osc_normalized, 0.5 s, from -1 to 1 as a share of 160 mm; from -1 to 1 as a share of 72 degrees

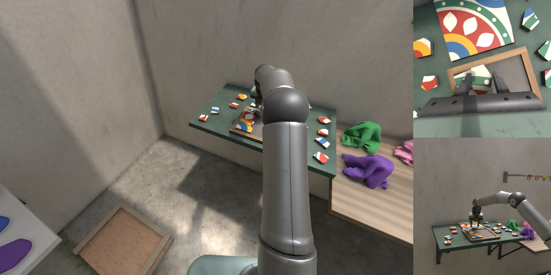R 755 -96 66, 31 -24 -92, -61 -79 0, 48. Camera 14 154 560, 72 4 -70, 5 -100 0

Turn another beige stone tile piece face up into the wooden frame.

[-0.004, 0.003, -0.045, -0.004, 0.000, 0.000, 0.23]
